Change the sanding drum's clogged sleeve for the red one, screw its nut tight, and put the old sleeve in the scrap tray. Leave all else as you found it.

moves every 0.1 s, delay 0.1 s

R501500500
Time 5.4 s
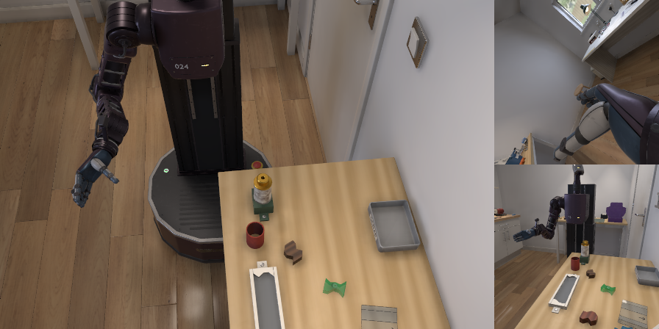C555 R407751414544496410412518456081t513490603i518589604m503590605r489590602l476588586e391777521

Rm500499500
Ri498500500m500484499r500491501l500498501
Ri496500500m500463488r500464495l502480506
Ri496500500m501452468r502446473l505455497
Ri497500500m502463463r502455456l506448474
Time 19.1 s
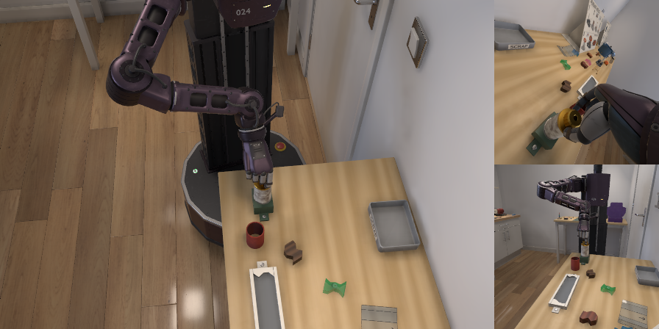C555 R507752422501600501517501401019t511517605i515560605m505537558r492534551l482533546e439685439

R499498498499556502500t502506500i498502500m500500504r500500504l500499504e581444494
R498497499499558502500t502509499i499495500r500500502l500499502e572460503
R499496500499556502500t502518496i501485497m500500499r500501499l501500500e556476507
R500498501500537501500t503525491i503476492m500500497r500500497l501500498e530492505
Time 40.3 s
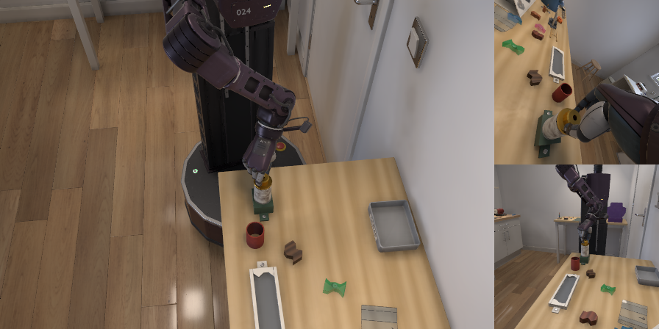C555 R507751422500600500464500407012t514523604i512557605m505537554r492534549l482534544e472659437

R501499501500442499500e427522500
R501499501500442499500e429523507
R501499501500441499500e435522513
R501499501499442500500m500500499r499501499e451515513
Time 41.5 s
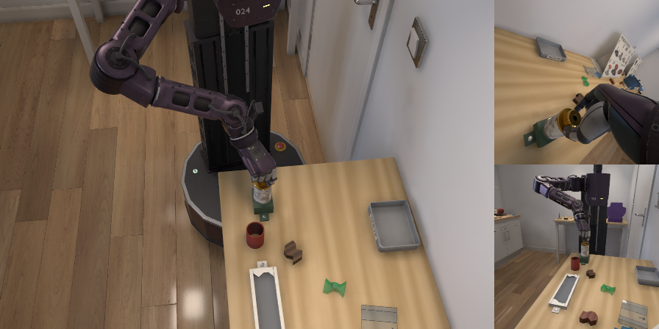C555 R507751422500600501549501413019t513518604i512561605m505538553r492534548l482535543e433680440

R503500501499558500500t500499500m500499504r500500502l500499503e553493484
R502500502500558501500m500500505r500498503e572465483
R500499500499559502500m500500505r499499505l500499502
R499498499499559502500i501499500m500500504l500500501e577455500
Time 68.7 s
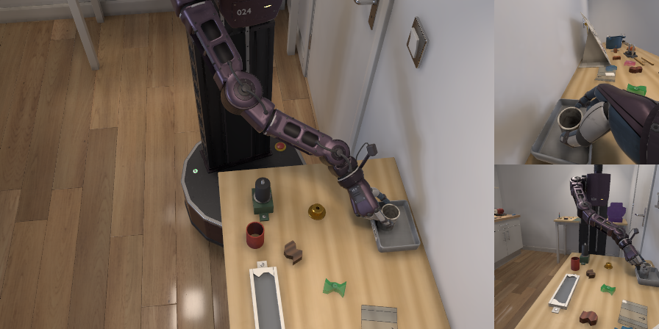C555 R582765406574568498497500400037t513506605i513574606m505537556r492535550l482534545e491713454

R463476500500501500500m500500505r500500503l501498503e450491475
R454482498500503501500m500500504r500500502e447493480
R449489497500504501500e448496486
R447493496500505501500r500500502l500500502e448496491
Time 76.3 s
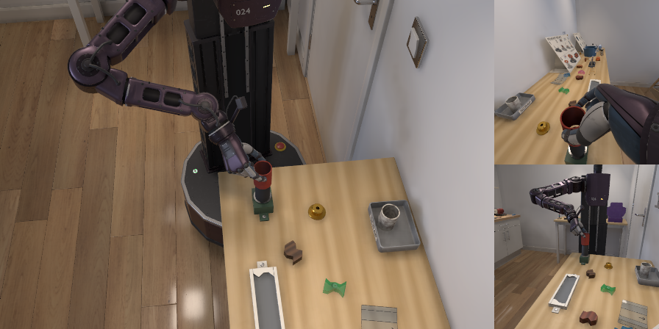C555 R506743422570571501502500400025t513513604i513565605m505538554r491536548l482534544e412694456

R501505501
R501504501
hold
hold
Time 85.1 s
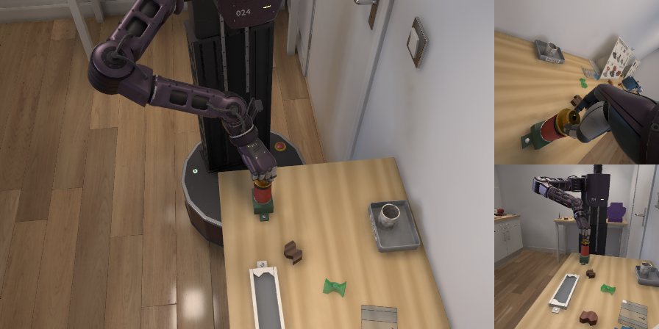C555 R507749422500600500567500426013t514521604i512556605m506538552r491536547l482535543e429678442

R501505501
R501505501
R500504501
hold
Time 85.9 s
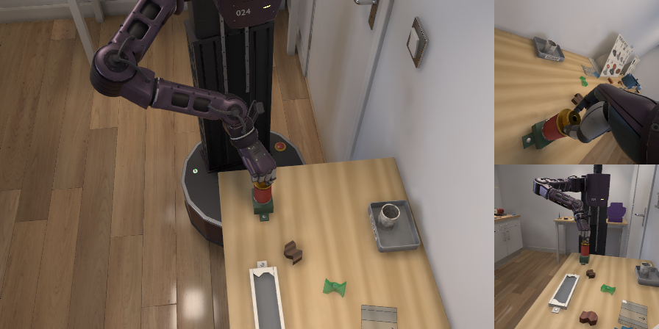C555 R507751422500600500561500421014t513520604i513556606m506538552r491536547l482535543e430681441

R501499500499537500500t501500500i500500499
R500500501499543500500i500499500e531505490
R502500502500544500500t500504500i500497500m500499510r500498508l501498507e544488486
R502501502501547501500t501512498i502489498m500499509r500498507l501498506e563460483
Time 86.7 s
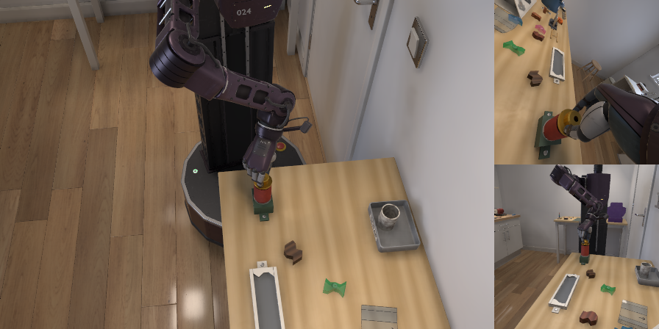C555 R507751421500600500446500416013t512521605i515556606m506537558r491534552l482533547e465667435

R499499502500559500500t502512497i499488496m500500497r500500498l501501498e542491509
R500499503500548500500t501507499i501494499m500500499r500500499l500500499e528496507
R502498503500526500500t500502500i502500500m500500501r500500501l500499501
R502499503500498500500t500499500i501502500
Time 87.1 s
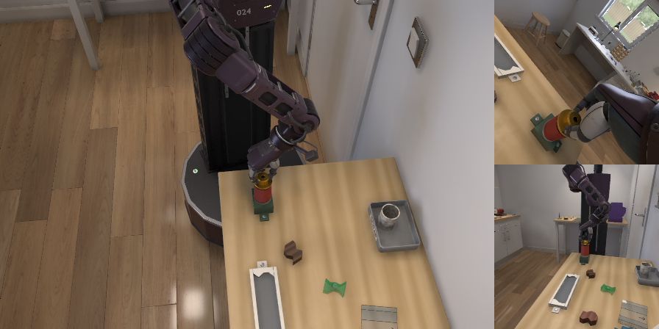C555 R507751421500600500404500473014t512520605i513556606m506537556r491534550l482534545e481662438

R501499502500469500500t500496500i501503500e500487502
R500499502500450501500t500495500i501503500e490484500
R500499502501443501500e474494495
R501500501501442500500t500499500i500502500m500500501r500500501l500500501e464498493
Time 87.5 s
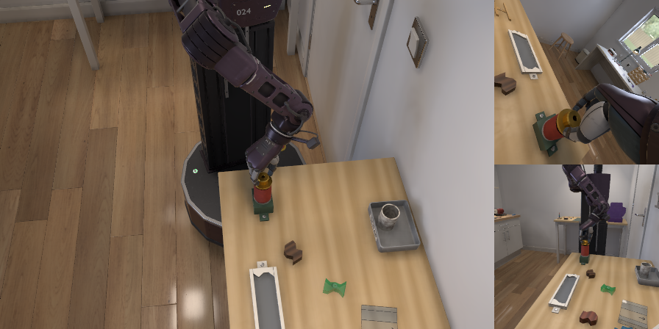C555 R507751422499600500426499433019t512516605i515560606m506537557r491534551l482533546e481658439

R500500501500442499500i499501500m500500503r500500502e458500494
R501500502500442499500i498501500m500500504r500500503l500500502e443509494
R501500502500443500500t501501500r500500502e432521497
R500499501500443500500m500500502r500500502e427523503
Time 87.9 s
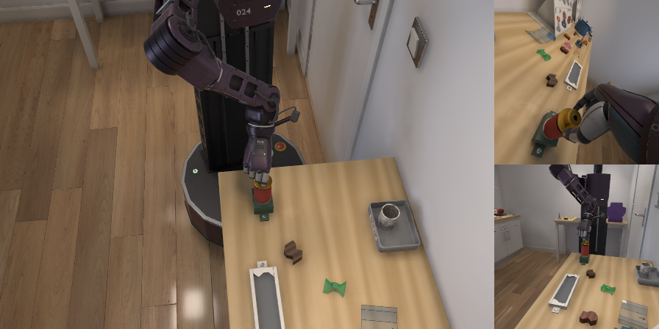C555 R507751422499600501509501400021t512516605i513562606m506537561r492534554l482533548e456661436

R500499500500442499500l501500501e432524510
R500499500500442499500t500506500i499494500m500500501l501500502e444516513
R500501500500442499500r500500501e464506511
R500499499500452499500t500504499i500496499l500500501e487493505
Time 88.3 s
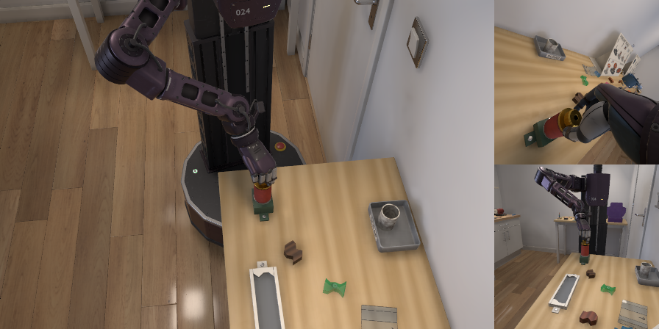C555 R507751422498600501579502439015t513520605i512560606m506536562r492534555l482533550e435668439

R501498499500474498500t501508498i502490497m500500499r500500499l500500499
R502499500500502499500t500502500i501496499m499500500r500500501l500499500
R501500501500531500500t500507499i501493499r500500499
R500499501500551500500t501515496i501487497m500500498r500500498l500500499
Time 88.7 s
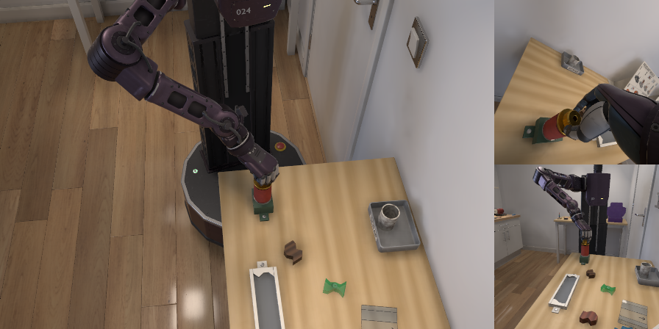C555 R507751422499600501583501444014t512520605i513557605m505536562r492534555l482532550e432671440

R500499500499559500500t503523492i503479493m500500497l501500498
R501499500499560500500i503478492r500500497e529521491
R501500500499558500500t503519494i503479493m500500497l501501498e546500486
R502500501500558500500t503518495i503481494r500500498l501500498e568468483
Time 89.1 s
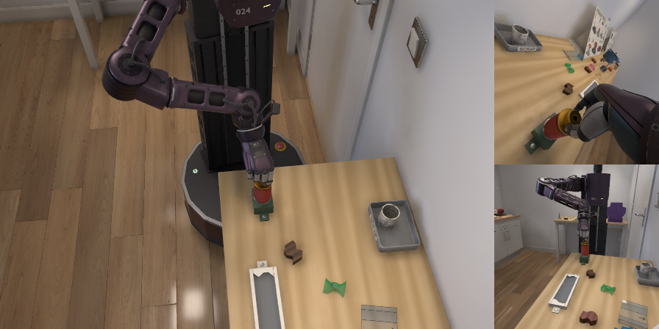C555 R507751422500600501514501401012t512522604i513557605m505537559r492534552l483533548e442680438

R500499501500558501500t503517495i503482495m500500497r500500498
R499499501499559502500t504515496i502484495r500500498l500500498e577455498
R499499501500559502500t504514496i501485496m500500497r500500498l500500498e567468506
R500499501500559501500t503513497r500500498e554481509
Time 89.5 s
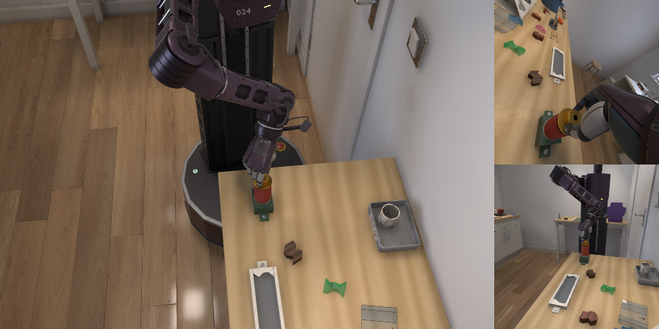C555 R507751422500600500446500416012t512522604i513557606m505537556r492534550l483533546e464667435

R500499501500558500500t502512497i501487497m500500498r500501498l500501498e540491509
R500499501500548500500t501507498i501492498r500500499l500500499e528497507
R501499501500526500500t500501500i500499500m500500501r500500501l500500501
R501499502500498500500t500498500i500502500
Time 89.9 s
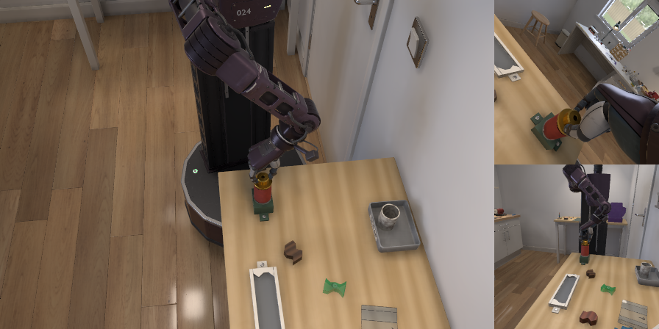C555 R507751422500600500404500473013t513522604i513557606m505537554r492534549l482533544e482662438

R500499501500469500500t500496500i500504500
R500499501500450501500t500496500i500504500
R500499502500442501500e474493495
R501499502500441500500i500501500e464498493
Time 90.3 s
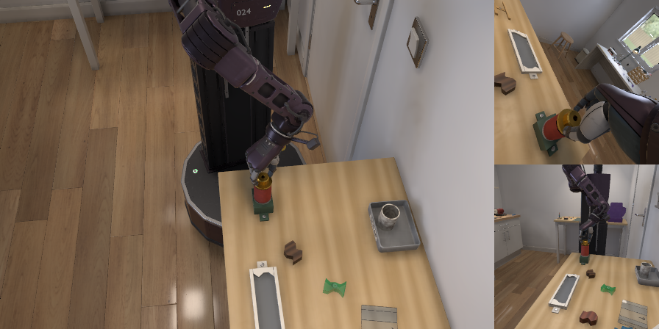C555 R507751422499600500426499433019t513518605i513562606m505537555r492534550l482533545e481659439

R500500501500443499500m500500503r500500502l500500501e456501493
R500500501500443499500m500500505l501499502e446509495
R501500502500442500500m500500505e430518497
R500500501500443500500m500500504r500500502l500500501e428524503
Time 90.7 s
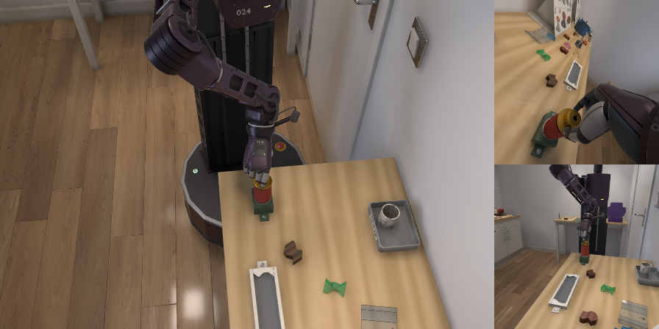C555 R507751422500600500499500400020t513517605i513562606m505536558r492533552l482532547e463659436

R500499500500443499500m500500503l500500501e430524510
R500500500500442499500t500505500i500493500r500500503l500501503e444518513
R500500500500442500500e464505511
R500499499500452499500t500505500e487492505
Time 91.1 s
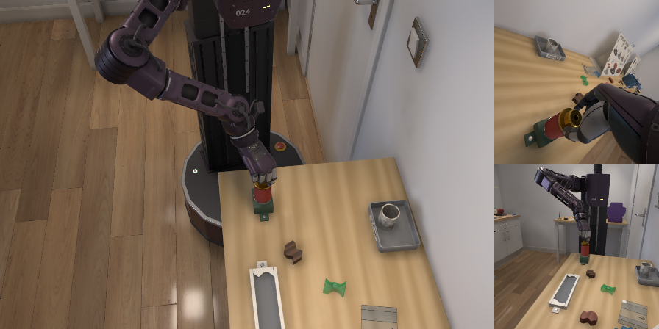C555 R507751422498600500579502439015t513520605i513560606m505536562r492533555l482533550e435668439

R501498499500474498500t500503499i501493498
R502498500500502499500t501510497i502487496m500500498r500501498l500500498
R501500501500531500500t501516495i502484495m500500497r500500497
R500499501500550500500t502521494i503482494
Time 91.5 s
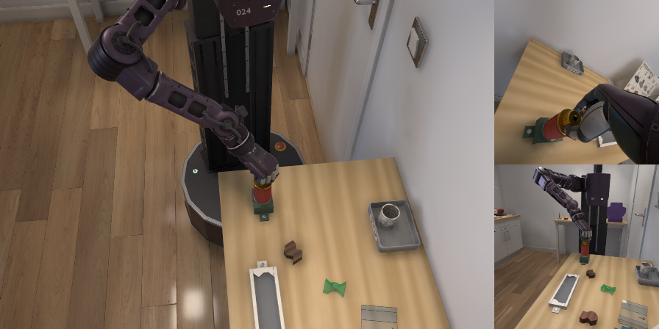C555 R507751422499600501583501444013t511521604i513556605m505536560r492534553l482533549e432671440

R500499500499559500500t504521493i503481493m500500497r500500498l501500498
R501499500499560500500m500500497r500500498e529521491
R501499501500560500500r500500498l501500498e547501486
R502500502500559500500m500500497r500500498l500500498e568469483
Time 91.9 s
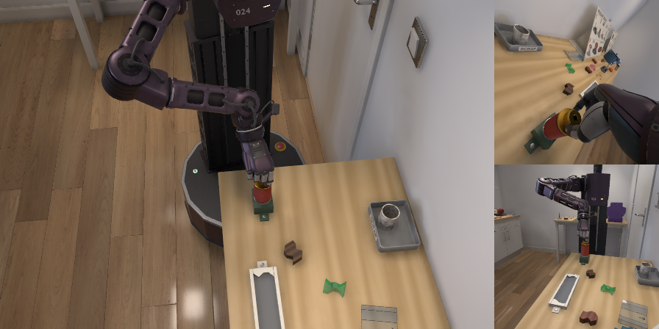C555 R507751422500600501515501401012t511523604i515557605m505536557r492534551l483533547e441680438

R501499501499559501500
R500498500499559502500t506518494i502479492m500500498r499500498l500500498e578456498
R499498500499560502500e565470505
R500499500499560501500t506519494i501479493m500501498r500501498l500501498e554481509
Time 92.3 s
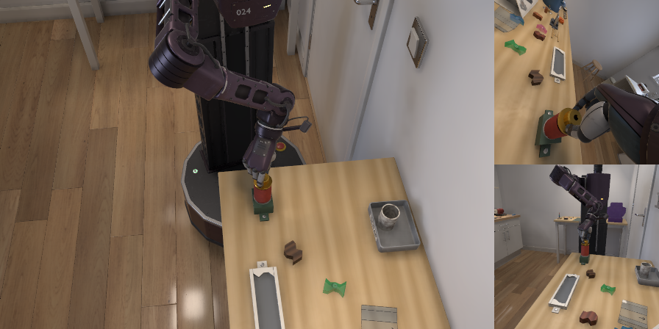C555 R507751422500600501447501415011t512523604i515557605m505536555r492533549l482533545e464667435

R500499501499559501500e542493509
R501498501499549500500t502511497i500489497m500500499e529498507
R501498501500527500500t499501500i502499500m500499501r500499501l500499501
R501498501500509500500t498498500i502502500l500499501
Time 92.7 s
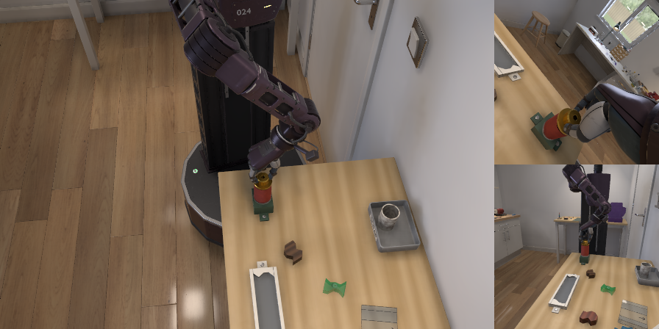C555 R507751422500600500404500473012t514522604i513557605m505537553r492534548l482534543e482662438

Rt499497500i501503500
Ri501502500
hold
Rt500497500i500499500m500500502r500500501l500500501
R500500501500497500500t500498500i499500500m500500505r500500502l500500503
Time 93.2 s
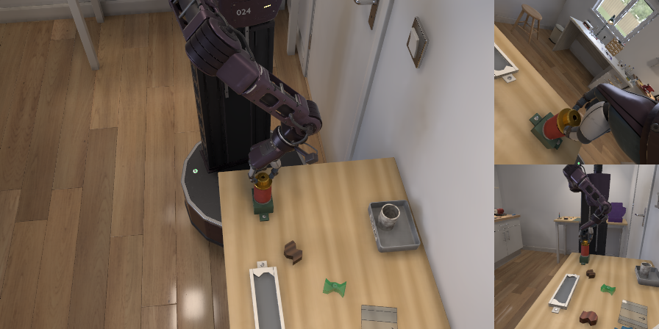C555 R507751422500600500403500476017t512519604i515560605m505536554r492533549l482533544e482663438

R500500501500479500500i498501500m500500505r500501504
R500500501500458500500m500500504e497482502
R500499502500445500500m500500503r500500503l500500501e483486498
R500499502500442500500i499501500l500500501e469496494
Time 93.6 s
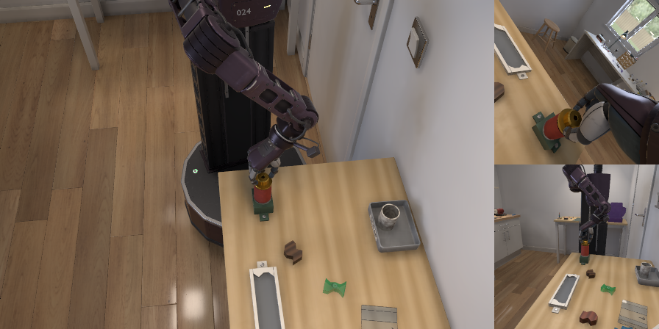C555 R507751422500600500419500441019t512517604i514561605m505536560r492534552l482533547e480658438

R500499501500442500500m500500502r500500502l501500503e457503492
R500500501500442500500e447509493
R501500502500442499500e435518496
R501499501500442499500r500500501e427525502
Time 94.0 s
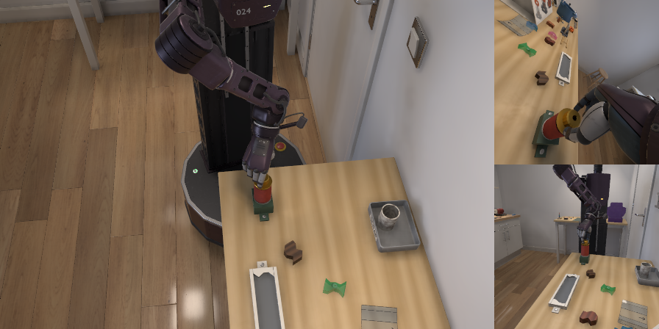C555 R507751422499600501478501402019t512517604i513562605m505536562r492534554l482533550e466660436

R500499500500443499500e430523508
R500499500499443499500t500504500i500495500e438522513
R500499500499443499500e454511513
R500500500500446499500i500495500e478499508
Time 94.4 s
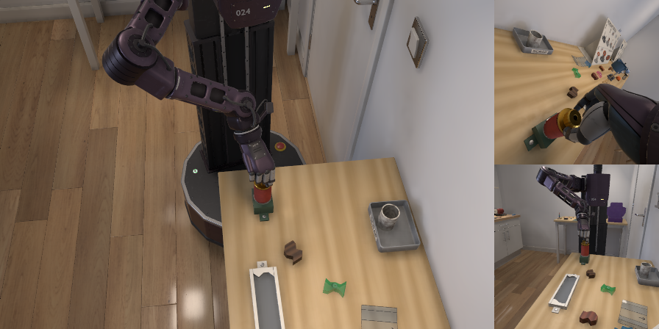C555 R507751422499600501557501418018t512518604i513561605m505536562r492534555l483533550e439668438

R501499499500463499500t500503501i500500499e493492503
Rt501503500i501493499
R502500501500514500500t501511497i502487496m500500498r499500498l500500498
R501500501500540500500t502519494i503479494m500500497
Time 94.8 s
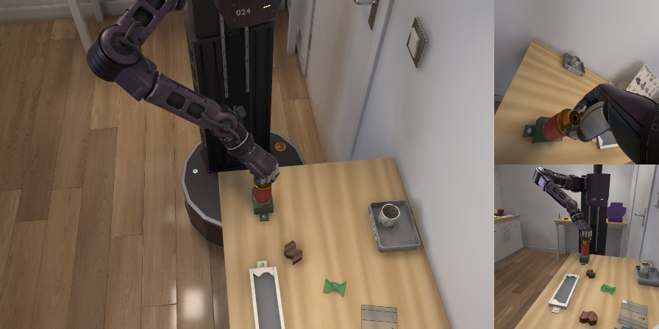C555 R507751422500600500591500458014t513521605i513559605m505536562r492534555l483533550e433667440

R500499500500555500500t503521493i503480493r500500497
R500499499499559500500t504521493i502479493m500500497l500500498e520526494
R501499500499560500500m500500497r500500498e537511488
R502500502500559500500r500500498l501500498e555484483
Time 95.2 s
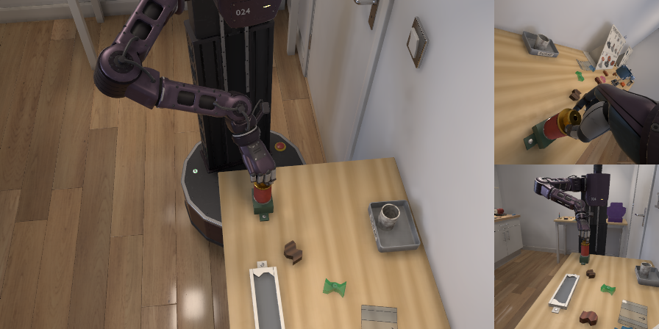C555 R507751422499600501547501411012t512522604i514557605m505536559r492534553l482533548e434680440

R501500502500558500500t503521493m500500497r500500498l501501498
R499499501499558501500
R499499501499559502500t504518494i504479493m500500498r500500498l500500498e576458502
R499499501500559501500i503480493m500501498r500500498l500500498e561474507
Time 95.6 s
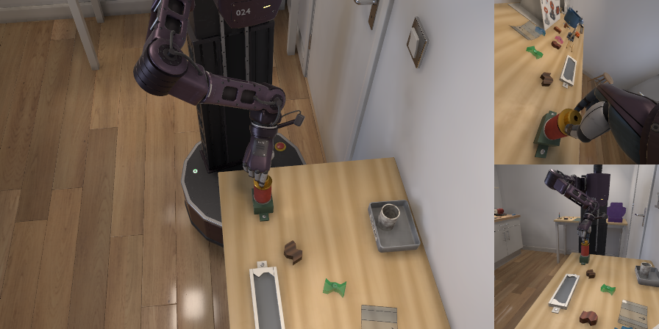C555 R507752422501600500467501406011t512523604i512557605m505536555r492534551l483534546e460670435

R500499501500559501500t502517495i503481494e548487509
R500499501500556500500t502515496i502484495e536496508
R500499502500540500500t500507499i501493499
Rt499500500i501501500m500499501r500500501l500500501e508500502
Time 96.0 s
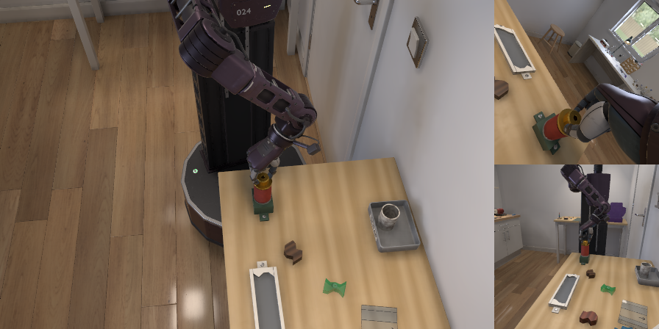C555 R507751422500600500408500461012t513522604i512557605m505537553r492533549l482534544e481662438

R500499502500485500500t500498500i500503500
R501499502500459500500t500497500i500504500
R500499502500446500500i500503500e484488498
R500500502501442500500e469496494
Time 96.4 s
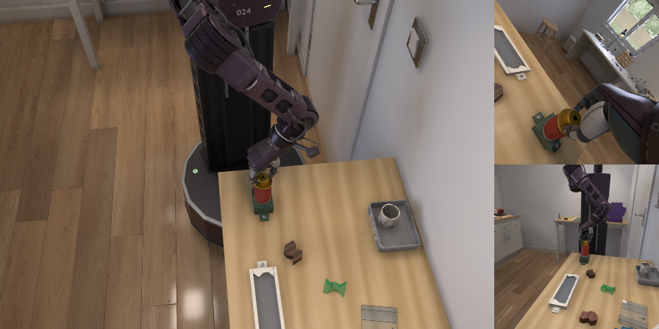C555 R507751422500600500418500443017t513519604i513561605m506536554r492533549l482534545e480658438

R500500501500441500500i501500500e460500493
R500500501500442500500t500498500i500499500m500500504r500500502l500499502e448508493
R501499501500442500500i499500500m500500505r500499502e434516495
R501499501500443499500t500499500i499500500m500500505r500501504l501498502e427525501
